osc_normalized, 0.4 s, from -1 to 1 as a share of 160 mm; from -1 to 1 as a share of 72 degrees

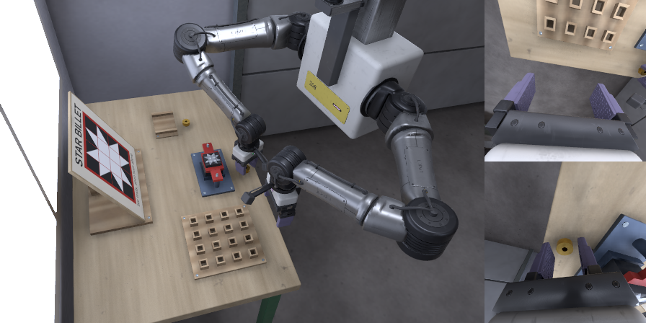R 346 -30 31, 0 0 -100, 97 26 0, 42. L 411 226 158, 0 0 -100, -25 -97 0, 94. Camera 862 683 1034, -38 -55 -75, -86 51 7

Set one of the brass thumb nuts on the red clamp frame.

[0.000, 0.000, -0.062, 0.000, 0.000, 0.000, 0.54, 0.000, 0.000, 0.000, 0.000, 0.000, 0.000, -1.00]
